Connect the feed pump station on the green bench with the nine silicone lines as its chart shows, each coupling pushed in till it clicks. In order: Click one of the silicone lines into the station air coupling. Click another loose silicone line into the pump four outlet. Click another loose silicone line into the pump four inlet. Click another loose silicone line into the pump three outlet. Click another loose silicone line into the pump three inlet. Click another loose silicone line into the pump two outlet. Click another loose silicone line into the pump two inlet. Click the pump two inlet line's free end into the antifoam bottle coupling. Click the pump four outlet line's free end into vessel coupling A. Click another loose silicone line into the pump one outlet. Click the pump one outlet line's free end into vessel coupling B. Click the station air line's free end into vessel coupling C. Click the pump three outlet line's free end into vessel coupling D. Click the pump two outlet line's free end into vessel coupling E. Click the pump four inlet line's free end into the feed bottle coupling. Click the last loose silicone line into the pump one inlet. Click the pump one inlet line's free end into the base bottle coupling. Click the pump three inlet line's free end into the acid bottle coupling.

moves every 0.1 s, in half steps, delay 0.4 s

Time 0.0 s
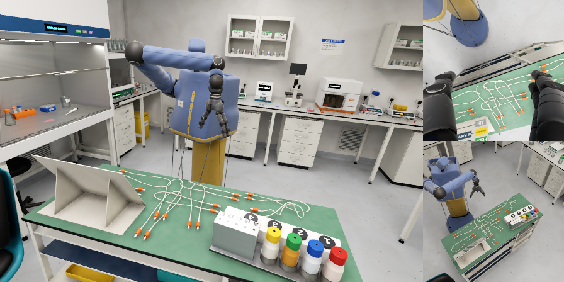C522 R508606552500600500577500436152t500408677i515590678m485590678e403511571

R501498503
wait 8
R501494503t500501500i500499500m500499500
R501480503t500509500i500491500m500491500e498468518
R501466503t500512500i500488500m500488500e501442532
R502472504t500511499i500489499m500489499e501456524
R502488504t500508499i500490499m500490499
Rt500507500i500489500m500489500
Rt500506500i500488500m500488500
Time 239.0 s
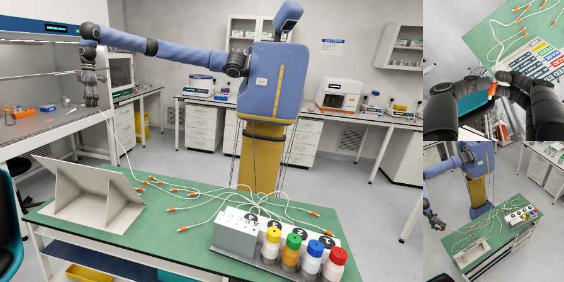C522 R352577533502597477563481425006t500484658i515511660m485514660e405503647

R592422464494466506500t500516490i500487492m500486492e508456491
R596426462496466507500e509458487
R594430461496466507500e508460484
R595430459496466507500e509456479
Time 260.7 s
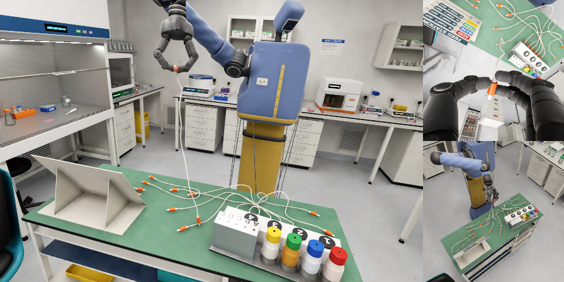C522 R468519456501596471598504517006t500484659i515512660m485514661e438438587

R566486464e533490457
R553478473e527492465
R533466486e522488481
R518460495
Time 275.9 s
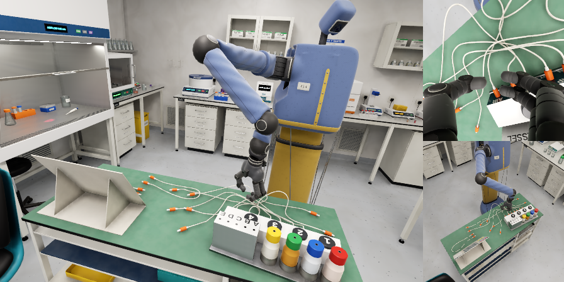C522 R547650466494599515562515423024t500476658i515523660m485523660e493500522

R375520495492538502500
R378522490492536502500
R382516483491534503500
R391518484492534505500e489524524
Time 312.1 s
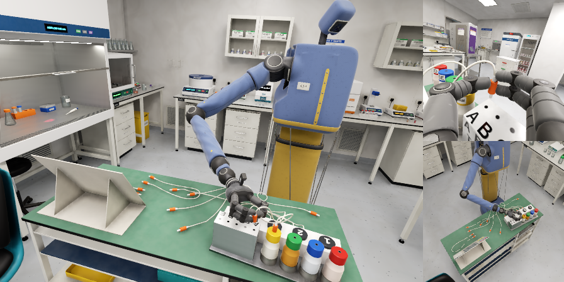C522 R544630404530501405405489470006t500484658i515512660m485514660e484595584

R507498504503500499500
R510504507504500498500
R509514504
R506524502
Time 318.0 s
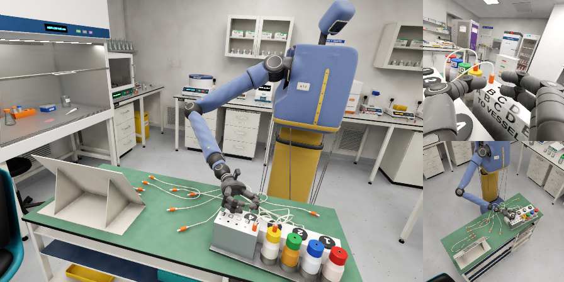C522 R540636421530503405406485470024t500476659i515523660m485523660e479592599

R478380526518484538500e455386528
R468388534521484537500
R447400549521484537500
R423428564521484537500
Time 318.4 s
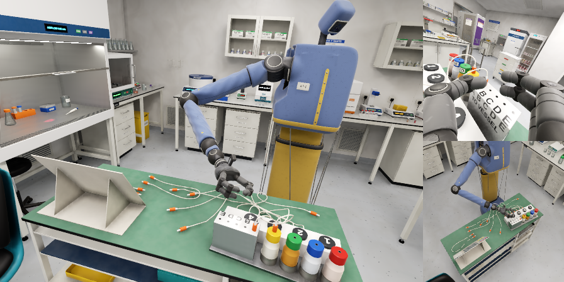C522 R533621428534513407411473463024t500476659i515523660m485523660e472578605

R409460574522484536500
R399480578522484536500
R401496576523486534500e494438542
R402510575524488532500
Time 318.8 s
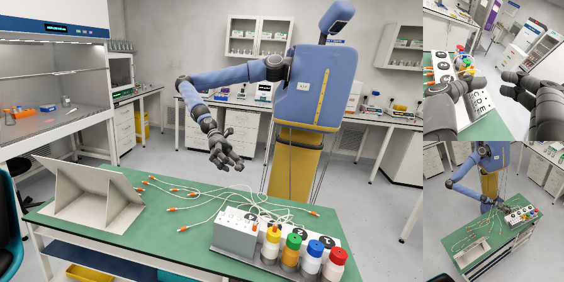C522 R523600437537535414425457450024t500476659i515523660m485523660e464554614

R403518573524488532500
R407528571524488530500
R405534569525490528500
R407542571525492528500
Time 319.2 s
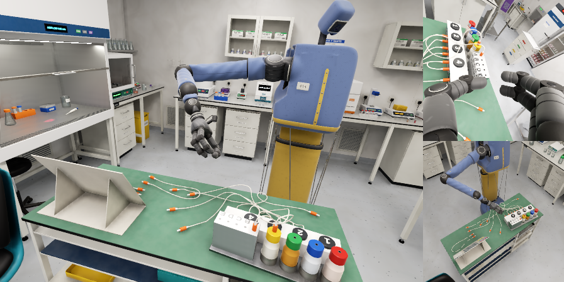C522 R502598454534556425443449436024t500476659i515523660m485523660e461539625

R408544569526492526500
R410546568525492524500
R410546568526494522500e498492492
R409546570526494522500
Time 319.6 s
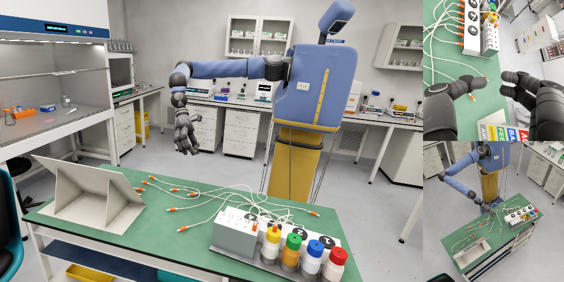C522 R481605469526574438459450424024t500476659i515523660m485523660e462533631

R408544569527494520500
R410546568527496517500
R410546568527498517500
R408546569526498515500
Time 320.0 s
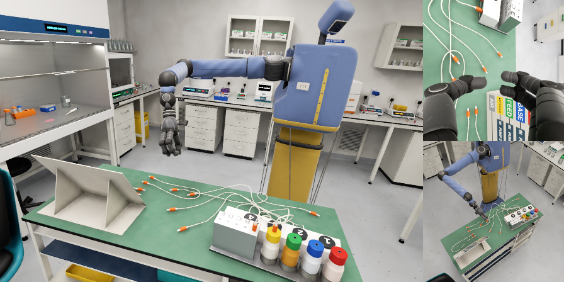C522 R460616485516587453471458414024t500476659i515523660m485523660e462531633

R409546570527498513500
R409546570527500510500e497506465
R409548570527500510500
R412544567526502507500
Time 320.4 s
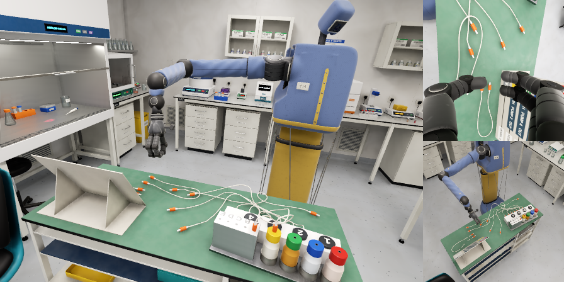C522 R440627500507595470478472407024t500476659i515523660m485523660e461531631

R417542565524502506500
R438530548517502504500
R462520533512500503500
R482508517508500503500
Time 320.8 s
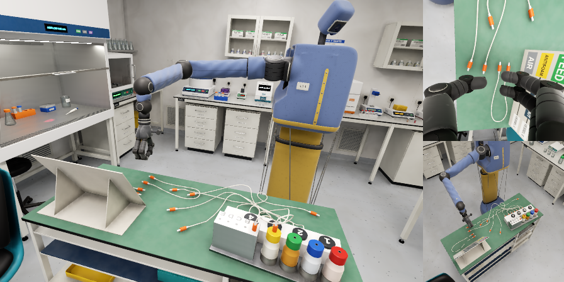C522 R420637516501599488480488403024t500476659i515523660m485523660e461532626

hold
hold
hold
R517520506498504503500
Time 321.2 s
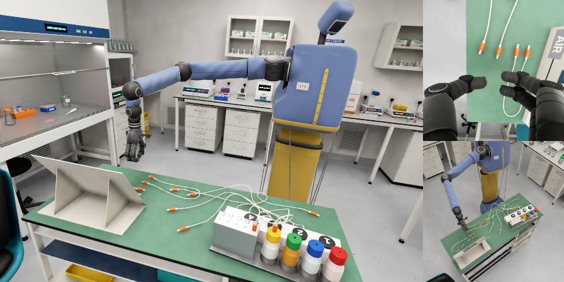C522 R408643525501600498479498402024t500476659i515523660m485523660e460535619

R533540512495508504500
R541548514493510503500
R539546513492510502500
R539550513491510503500
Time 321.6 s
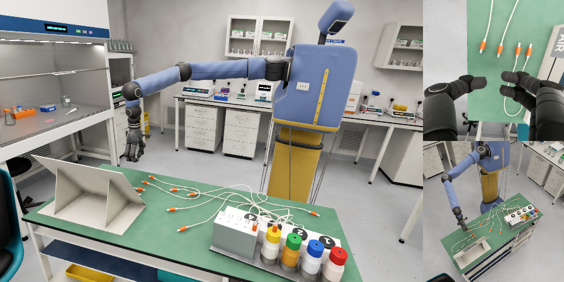C522 R407644525500600499478499402024t500476659i515523660m485523660e460535618

R539550513492510505500
R541548514493510503500
R540548512492510502500
R539548513491510503500e504502524
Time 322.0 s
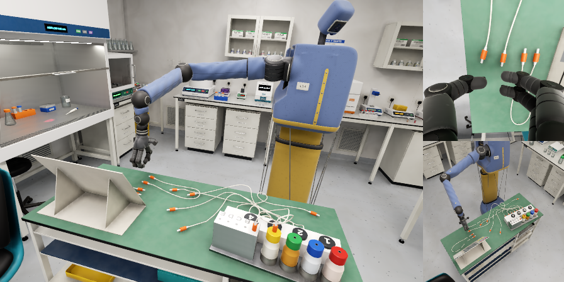C522 R415655528497600495471494404024t500476659i515523660m485523660e461537626

R536546514491510503500e502498518
R525536509e501504506
R512528503e500512493
R504518500e501516491
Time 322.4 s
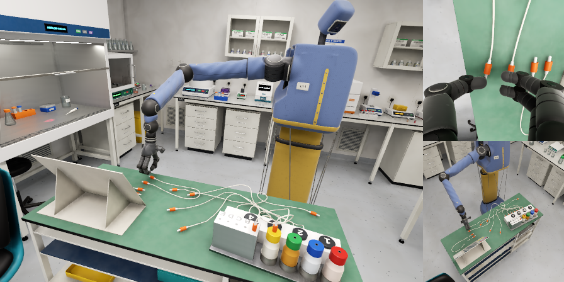C522 R423667530494599490465489407024t500476659i515523660m485523660e462538632

R503510502
R506502506
R506498509
R506494509500500500500
